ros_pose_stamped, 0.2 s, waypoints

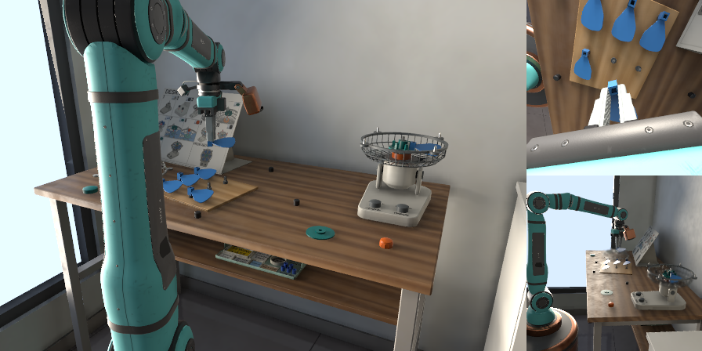R 618 26 180, 0 0 -100, 100 5 0, 13. Base. Camera -497 -293 441, 94 14 -32, 14 -99 0
pose: {position: {x: 0.6178, y: 0.0260, z: 0.1795}, orientation: {x: -0.691, y: -0.723, z: 0.002, w: 0.001}}
gripper: {position: 0.0133}
base: {forward: 0.0000, left: 0.0000, turn_left: 0.000}

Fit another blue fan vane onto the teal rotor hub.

pose: {position: {x: 0.6259, y: -0.1165, z: 0.2484}, orientation: {x: -0.294, y: -0.956, z: -0.001, w: 0.000}}
gripper: {position: 0.0003}
base: {forward: -0.0003, left: 0.0001, turn_left: 0.001}
